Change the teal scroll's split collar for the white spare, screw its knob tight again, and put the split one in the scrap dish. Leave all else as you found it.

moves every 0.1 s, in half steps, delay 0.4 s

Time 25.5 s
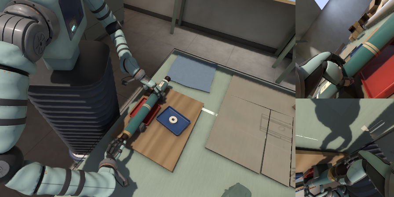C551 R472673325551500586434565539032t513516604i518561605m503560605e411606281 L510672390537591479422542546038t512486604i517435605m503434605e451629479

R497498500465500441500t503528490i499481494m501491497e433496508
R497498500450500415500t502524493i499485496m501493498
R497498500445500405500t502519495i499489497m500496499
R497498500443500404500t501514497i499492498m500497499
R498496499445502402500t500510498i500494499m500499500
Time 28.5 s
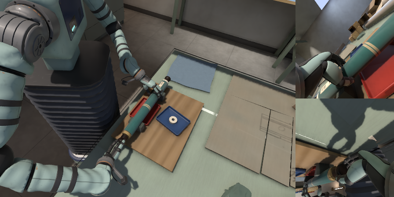C551 R472673325550500586456586526030t513517604i518560605m503559604e404606282 L510672390536591479422542546038t512486604i517435605m503434605e451629479

R499496502443502404500t501522493i500485496m500494498e444564654
R499498502445502405500t500516496i500489497m501495498
R499500502445502405500t500511498i500491498m501496499e510554628
R499500502454502420500t500506499i500495499m500498499
R502498501470502448500t500501500i500499500m499499500e525524548
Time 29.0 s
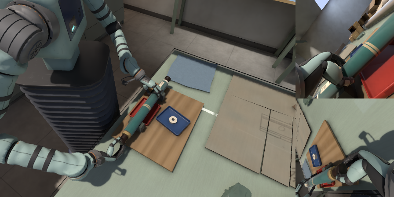C551 R472673325550500587542587476028t513519604i518560605m503559605e379615303 L510672390537591479422542546038t512486604i517435605m503434605e451629479

R502498501497502495500t500499500i499500500m499500500
R500498500529500551500i499501500m500501500
R500496500548500584500t500499500i500502500m500502500
R499496502555500592500t500498500i500503500m500503500
R499498502555500595500t500494500i500506500m500507500
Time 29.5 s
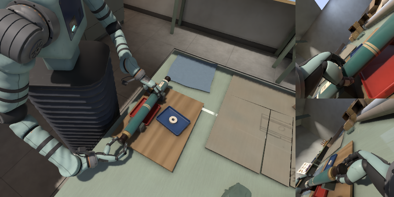C551 R472673325550500586582530452031t513517604i518562605m503560605e380628332 L510672390537591479422542546038t513486604i517435605m503434605e451630479

R502498501555500595500t500495500m501505500
R502498501553500594500i500502500
R500498500552498595500t500499500i500499500
R501496498554498596500t500506500i500495500m500495500
R503494500555500595500e601498473
